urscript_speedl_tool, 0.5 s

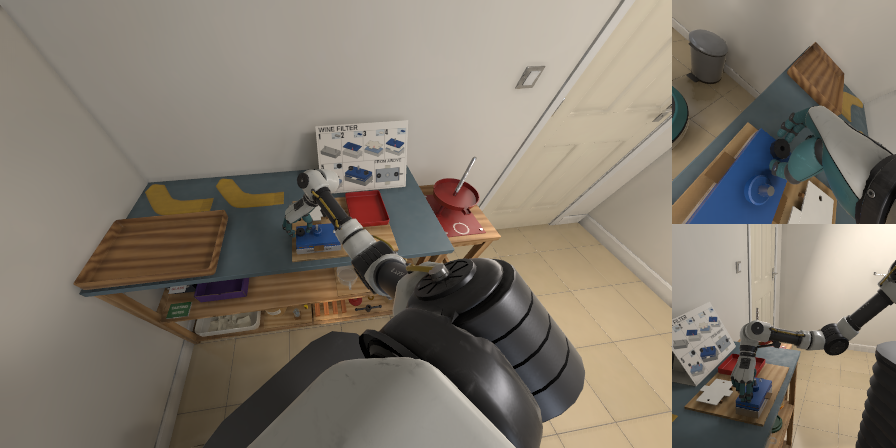R -131 643 505, 1 100 0, -97 1 -25, 37, tips 16 20 124, 24 73 125, 6 72 125, -10 41 61, -22 39 55. Base. Head -41 50. Camera 1539, 0 77 64, 100 0 0

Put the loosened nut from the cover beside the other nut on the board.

speedl(in_tool([0.000, 0.000, 0.000, 0.00, 0.00, 2.01]), a=5)
rq_move(157)
set_thumb([0.000, 0.000, 0.000])
set_index([0.000, 0.000, 0.000])
set_middle([0.000, 0.000, 0.000])
set_ring([0.000, 0.000, 0.006])
set_little([-0.001, 0.000, 0.006])
set_base([0.000, 0.000, 0.000])
set_head([0.00, 0.00])
